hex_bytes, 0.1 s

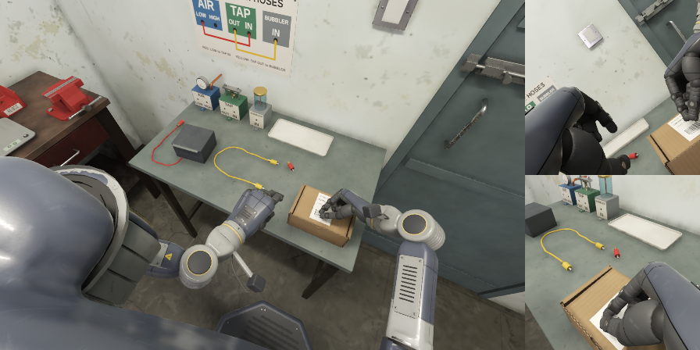R 171 599 291, -63 78 -1, -1 0 100, 0, tips 16 41 125, 16 53 126, 7 44 70, -10 41 63, -21 39 57. L 32 532 276, 42 74 52, -46 67 -59, 18, tips 15 -24 125, 16 -70 126, 6 -44 74, -10 -40 66, -21 -39 59. Base. Head 26 55. Camera 706, 0 82 57, 100 0 0

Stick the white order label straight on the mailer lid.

7C180284A800800800FFF8008008008008008008008007F280180E7EE8008008007FA8007FB800800800CF7800800800800800800800800800800800800800800800800800800800800
